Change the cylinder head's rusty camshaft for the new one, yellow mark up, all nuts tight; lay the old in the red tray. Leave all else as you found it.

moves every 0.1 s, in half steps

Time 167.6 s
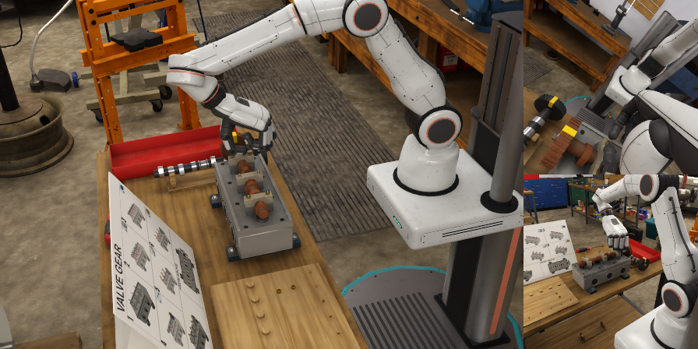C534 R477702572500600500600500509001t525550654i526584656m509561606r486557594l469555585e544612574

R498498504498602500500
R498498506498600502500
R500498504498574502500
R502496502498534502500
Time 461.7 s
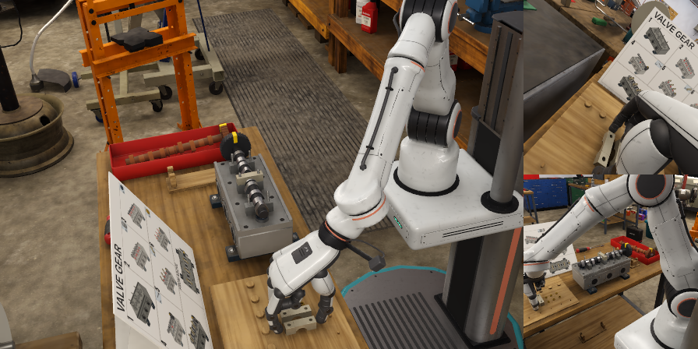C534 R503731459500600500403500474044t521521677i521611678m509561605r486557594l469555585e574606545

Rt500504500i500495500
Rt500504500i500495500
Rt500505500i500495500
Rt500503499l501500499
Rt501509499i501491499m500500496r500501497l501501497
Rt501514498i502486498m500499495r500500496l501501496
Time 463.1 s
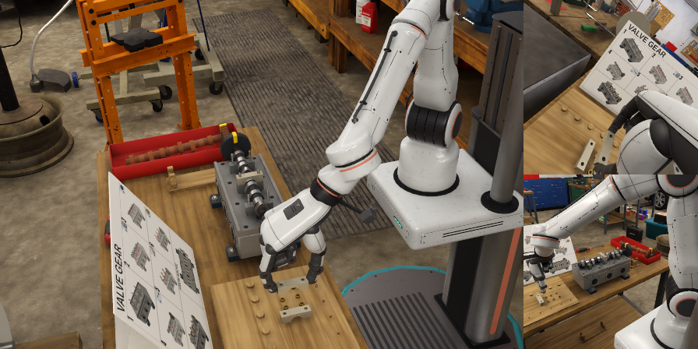C534 R499712472500600499403500474037t521525677i522605678m509561593r486558583l470558575e581599561

R476436582
R478436582m500502498r499501497l500501497
R478436582m500502498r500502498
R476434582
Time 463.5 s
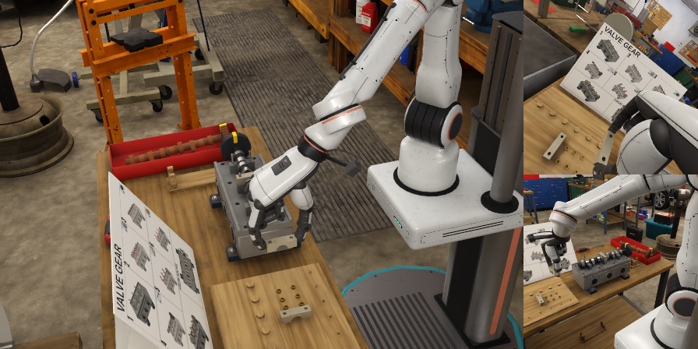C534 R494698489500600499403500474038t521525677i522605678m509563590r486559580l469559572e589597575

R474442586502502500500
R474452590
R472470594
R470486600
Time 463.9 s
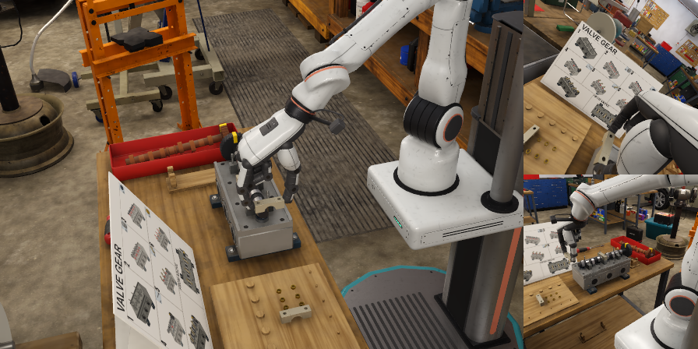C534 R488688508500600499403500474038t521525677i522605678m509564589r486560579l469559572e598597583

R472498596
R476504586
R482514562
R490524534
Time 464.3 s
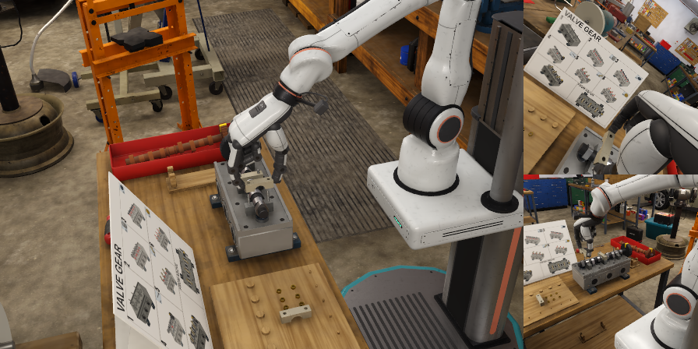C534 R483689526500600499403500474038t521525677i522605678m509564589r486560579l469559572e603597584

R496524514
R500512504
hold
hold
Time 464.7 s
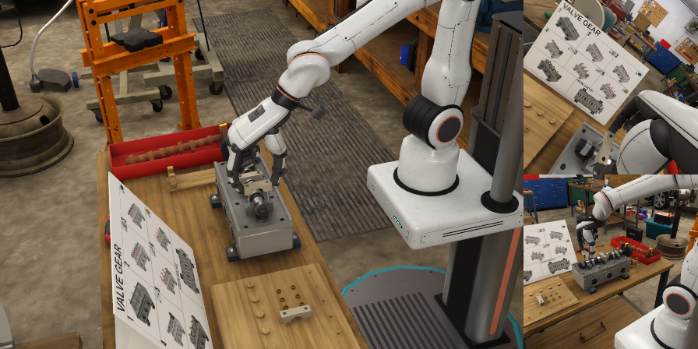C534 R482692527500600500403500475038t521525677i522605678m509564589r486560579l469559572e602597583

hold
hold
hold
R502500500
hold
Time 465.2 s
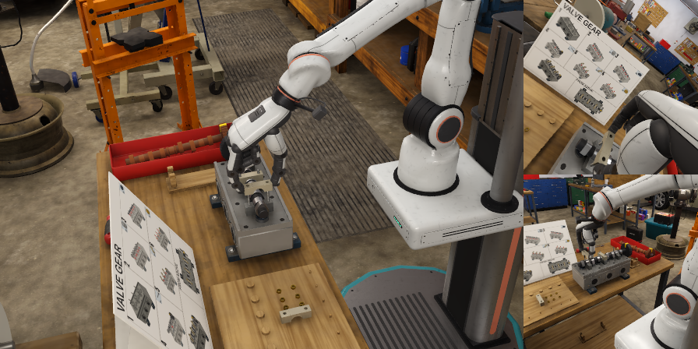C534 R483692527500600500403500475038t521525677i522605678m509564589r486560579l469559572e602597583

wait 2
R500502502t502517497i501484497r499501500
R500506504
R500510504
R500510502
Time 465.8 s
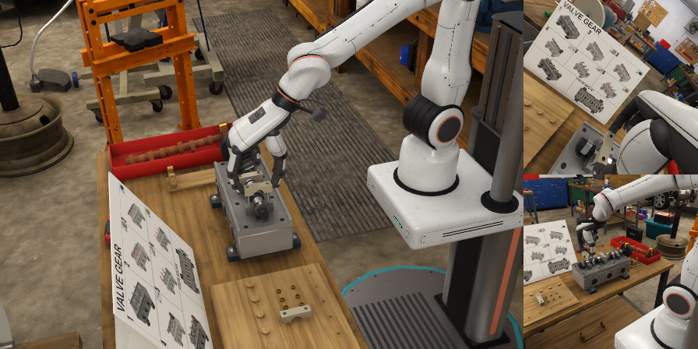C534 R482694528500600500403500475038t522525677i521605678m509564589r485561579l469559572e602597583

R500510500
R500510500
R500510502
R502510502
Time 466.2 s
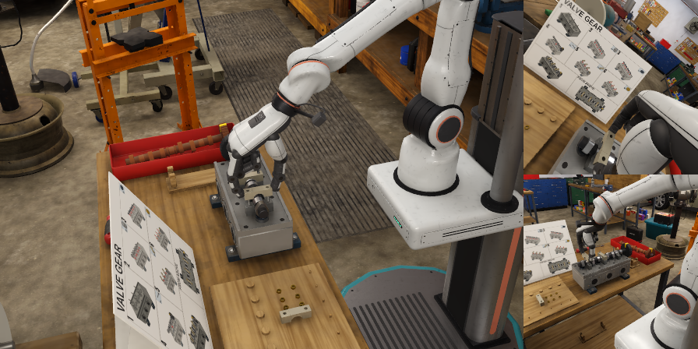C534 R482696528500600500403500475038t522525677i521605678m509564589r485561579l469559572e601597582

R502510502
R500510500
R500510500
R502510502
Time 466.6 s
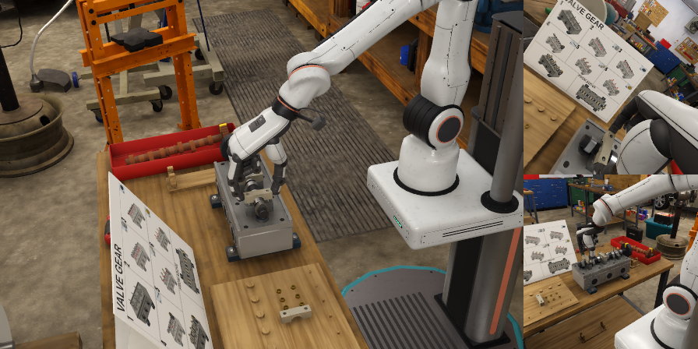C534 R482699527500600500403500475038t522525677i521605678m509564589r485561579l469559572e600597582

R502510502
R500510502
R500506502
hold
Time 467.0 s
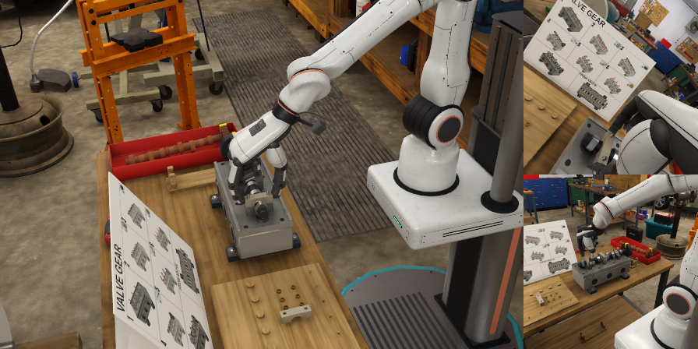C534 R482701528500600500403500475038t522525677i521605678m509564589r485561579l469559572e599597582

hold
R500498500t500512498i501488498
Rt500504500i500496500
R500496502t500499500i500501500
R500494502t500499500i500501500
R500486502t500499500i500502500
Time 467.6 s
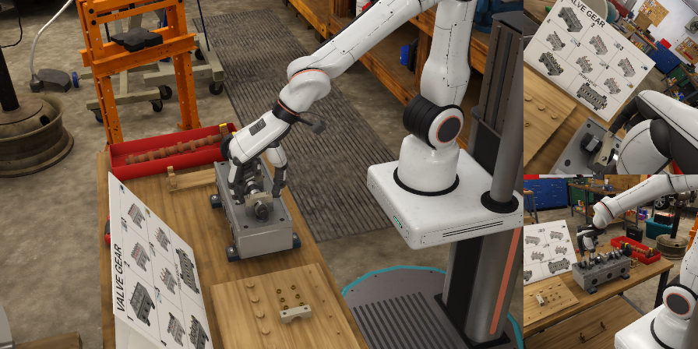C534 R482701528500600500403500475041t522523677i521607678m509564589r485561579l469559572e599597582

R502476500t500498500i500502500
R502458496t500495500i500506500m500499502r500499502l500499502
R506446484t500493500i501508500m500499508r501496505
R516458452t500495500m500499508r500497509l500499506
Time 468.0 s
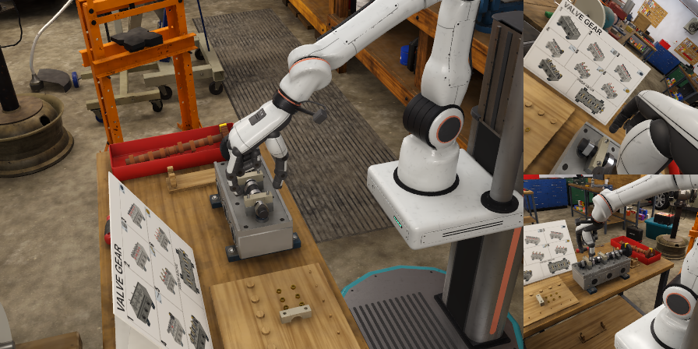C534 R483692526500600500403499475047t522519677i521613678m509563592r486559582l469558574e602597583

R526480420t500498500m500500509r500499506l502496506
R530496404m500500508r500500504l501498508
R530504402m500499507r500500503
R528522404r500500503l500501504
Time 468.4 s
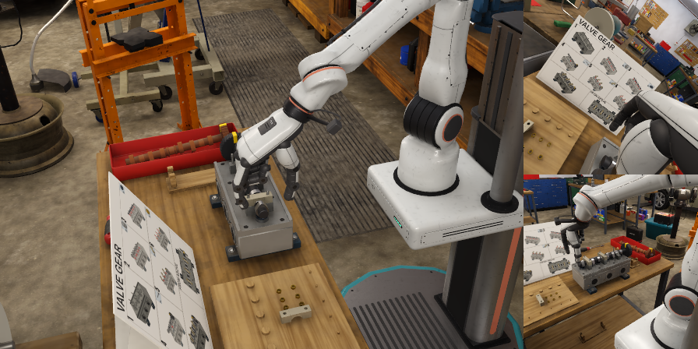C534 R489690507500600501403500475051t522517677i522616678m509562603r486557589l469556582e597597582

R528538410m500500502r500500503l501500503
R528552416r500500503
R526558422r500500503
R524560424
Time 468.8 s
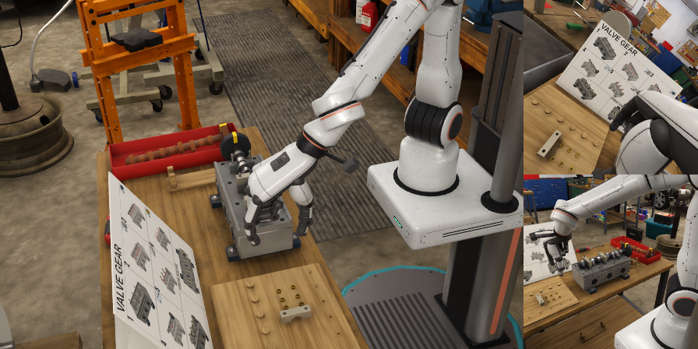C534 R494701488500600501403500475051t522517677i522616678m509562605r486557593l470556585e588597573

R524560424r500500501
R524560424
R522562430
R516560450
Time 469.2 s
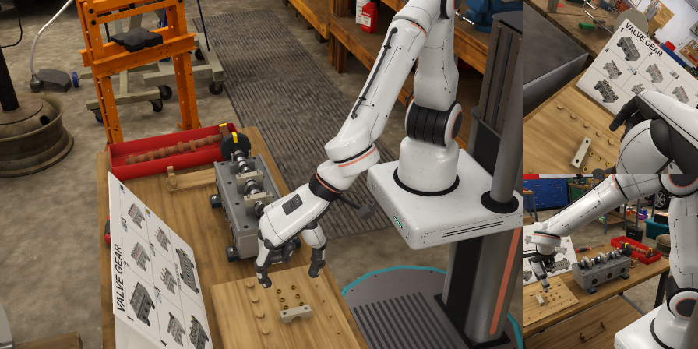C534 R500714470500600501403500475051t522517677i522616678m509562605r486557594l470556585e580600559

R510552474
R504530492
hold
R500498504
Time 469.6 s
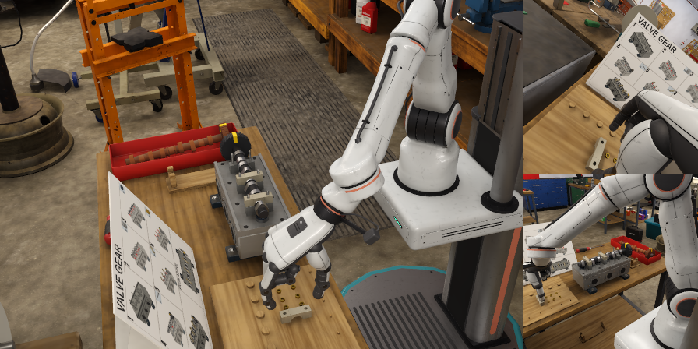C534 R501721466500600500403500475051t522517677i522616678m509562605r486557594l470556585e577602554

hold
R500502502
R500518502
R502534502500498500500
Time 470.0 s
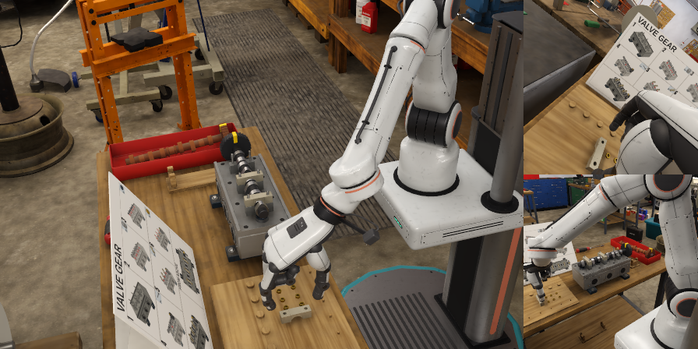C534 R501723466500600500403500475051t522517677i522616678m509562605r486557594l470556585e577602553

R502538502
R500530502
R500522502
R502514502
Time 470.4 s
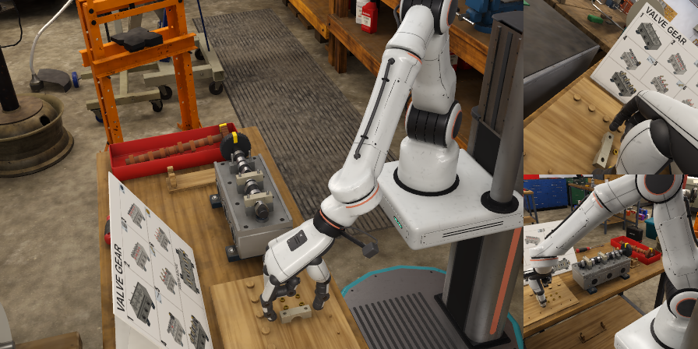C534 R501730466500600500403500474051t522517677i522616678m509562605r486557594l470556585e575604550

R502506502
hold
hold
Rt500503500i500497500
Rt500505500i500495500
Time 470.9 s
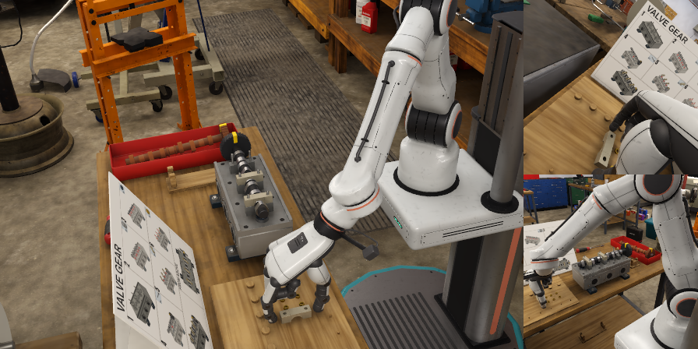C534 R501731466500600500403500474049t522518677i522615678m509562605r486557594l470556585e574604549

hold
Rt500505500i500495500
Rt500504500i500495500
Rt500504500i500495500
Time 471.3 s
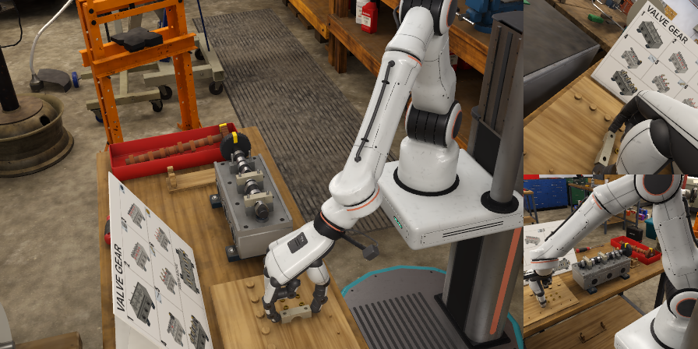C534 R501731466500600500403500474040t522523677i522608678m509562605r486557594l470556585e575604549

Rt500504500i500495500
Rt500502500i500498500
Rt500507499i500493499m500500497r500500498l500500498
Rt500513498i501487498m500499495r500500496l501500496
R500496502t501515498i502485498r500500496
R500482502t501516497i502483497m500500495r500500496l501501496
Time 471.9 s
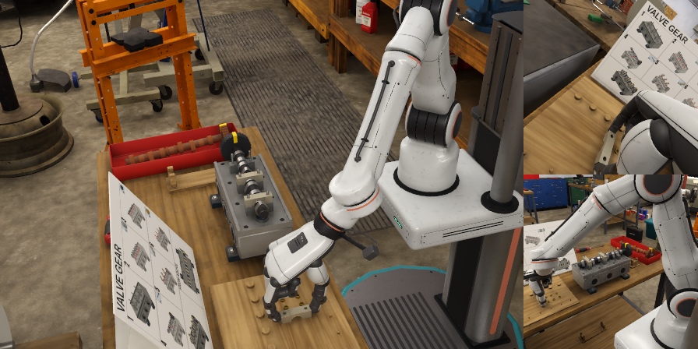C534 R501731466500600500403500474037t521525677i521606678m509561601r486557590l470556581e575604549

R500464504t501516498m500500495r500500496l501501496
R496442518r500500496
R490428536m500500496r500501496l500501497
R484422556m500500496r500501496l500501497
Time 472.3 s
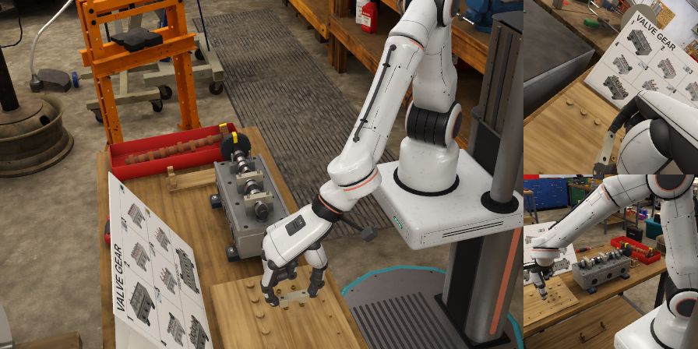C534 R500720470500600500403500474037t521525677i522606678m509561596r486557585l470557577e578601557

R482424572
R480426578m500501496r499501496l500501497
R478426578
R478428578
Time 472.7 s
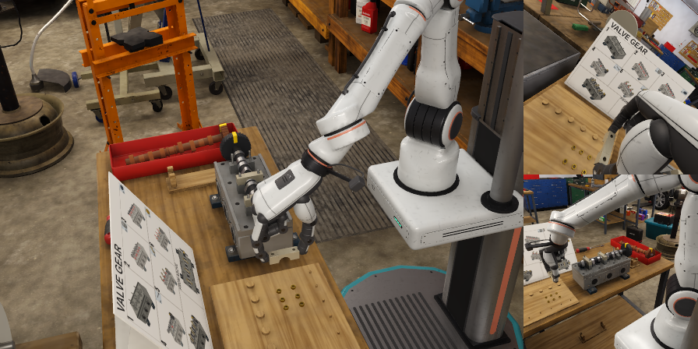C534 R495704486500600499403499474037t521525677i522606678m509562591r486559581l469558574e587597572

R480428578m500502498r500502498l500501498
R478432584
R476442588
R474462596
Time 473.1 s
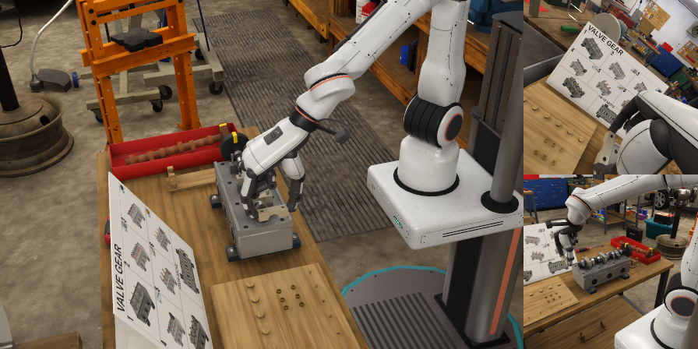C534 R490690504500600499404500474038t521525677i522606678m509564589r486560579l469559572e597597582

R472482600502502500500
R470494604
R470500606
R470500606
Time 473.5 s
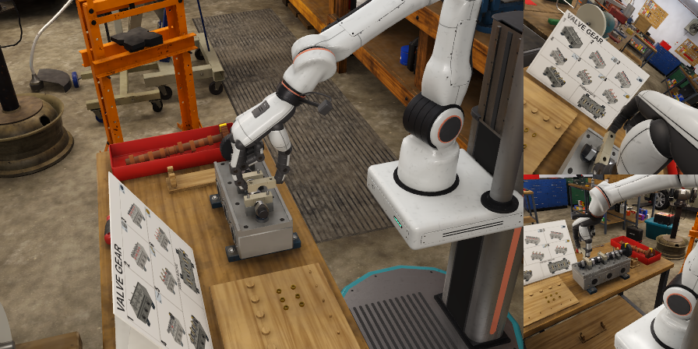C534 R484688526500600499403500474038t521525677i522606678m509564589r486560579l469559572e604598584

R472500606
R470498604
R470498606
R470500606
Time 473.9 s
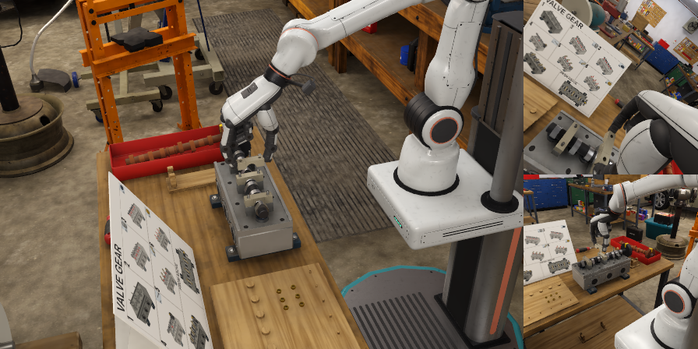C534 R478688549500600499403500474038t521525677i522606678m509564589r486560579l469559572e606598581

R472500602502502500500
R474504596
R478508582
R486520552
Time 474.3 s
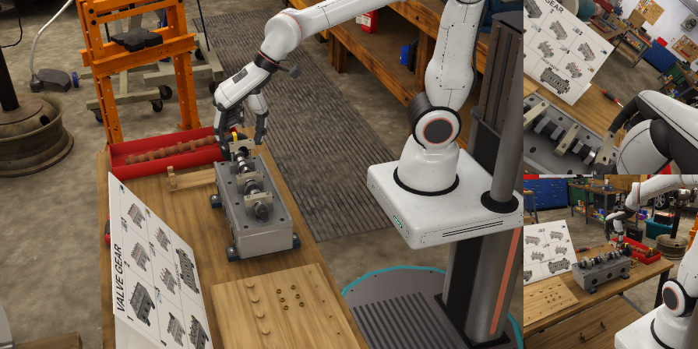C534 R472688569500600499403500475038t521525677i522606678m509564589r486560579l469559572e602597578

R494526524
R500520506
hold
R502500500
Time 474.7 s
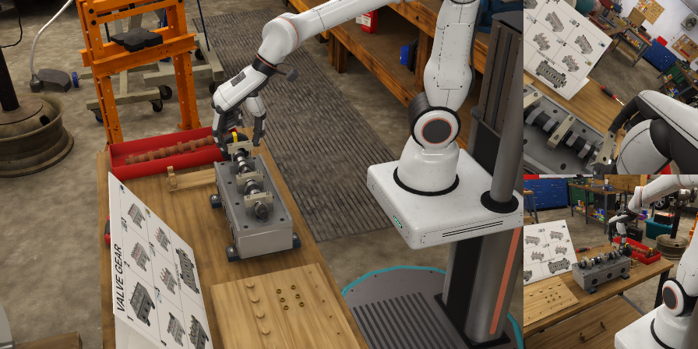C534 R471692572500600499403500475038t521525677i522606678m509564589r486560579l469559572e600597578

hold
hold
R500502500
R500508500
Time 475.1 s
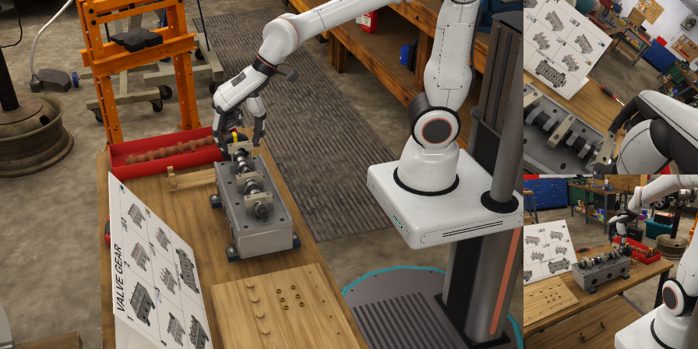C534 R471693572500600500403500475038t521525677i522606678m509564589r486560579l469559572e599597578

R502510500
R502510500
R502510500
R500512500
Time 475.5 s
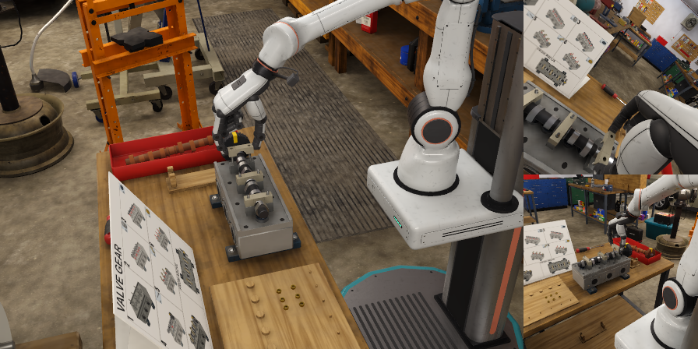C534 R471695572500600500403500475038t521525677i522606678m509564589r486560579l469559572e599597578

R500510500
R500510500
R502510502
R502510502t502517498r499501500
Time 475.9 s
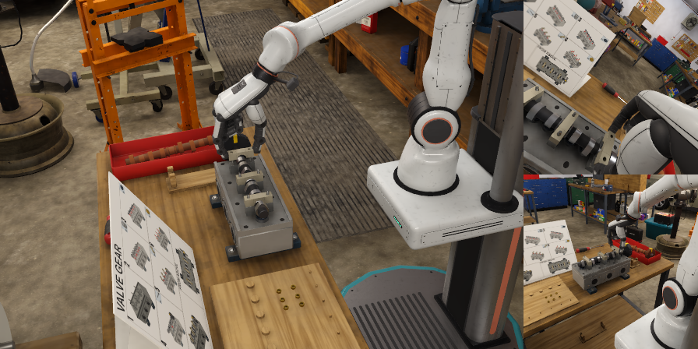C534 R471698572500600500403500475038t521525677i522606678m509564589r486560579l469559572e598597578

R500508502
R500510500
R502510500
R502510500
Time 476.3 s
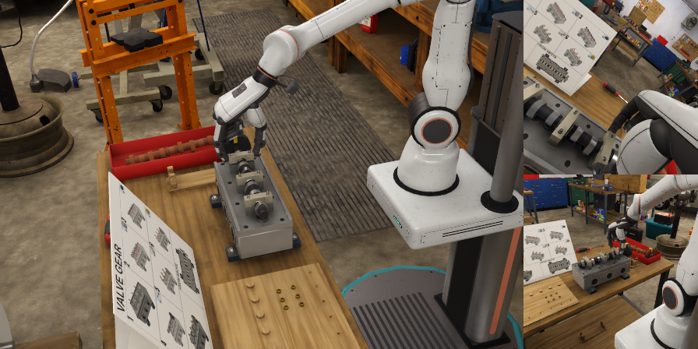C534 R471700572500600500403500475038t522525677i522606678m509564589r485561579l469559572e597597579

hold
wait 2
Rt501512498i501488498
Rt500504500i500496500
R500496500t500499500i500501500
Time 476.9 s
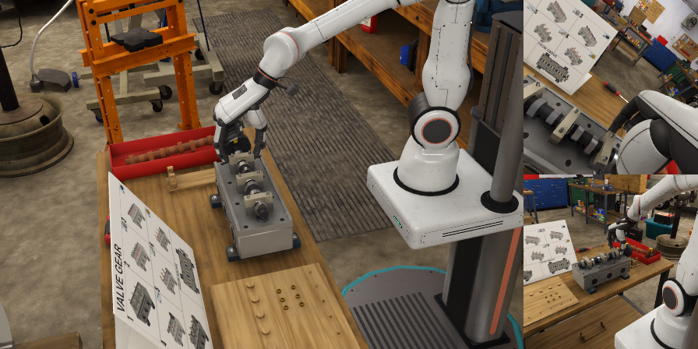C534 R471701572500600500403500475039t522525677i521606678m509564589r485561579l469559572e596597579

Rt500499500i500501500
R502492502t500499500i500502500
R502486502t500498500i500502500
R500474500t500494500i500506500m500499502r500499502l500499502
